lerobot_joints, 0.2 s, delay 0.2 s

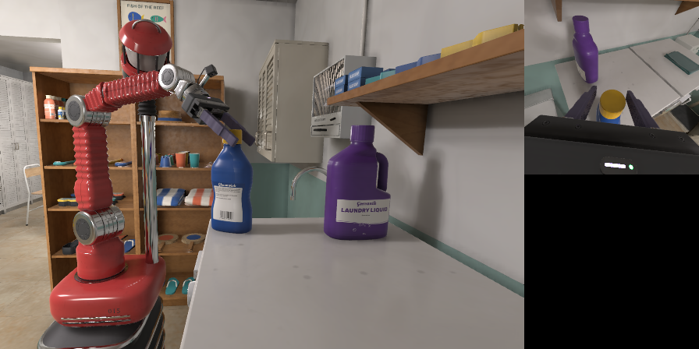R joints -58 -9 92 -4 43 5, 342 496 1342, 47 66 -59, 82 -57 1, 70. Camera 1076 467 1360, -98 11 -14, 11 99 3
{"j1.pos": -58.4, "j2.pos": -9.0, "j3.pos": 92.5, "j4.pos": -4.4, "j5.pos": 43.0, "j6.pos": 4.9, "grip.pos": 55}

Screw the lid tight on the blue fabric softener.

{"j1.pos": -51.0, "j2.pos": -4.3, "j3.pos": 86.8, "j4.pos": 20.0, "j5.pos": 51.9, "j6.pos": -26.9, "grip.pos": 55}
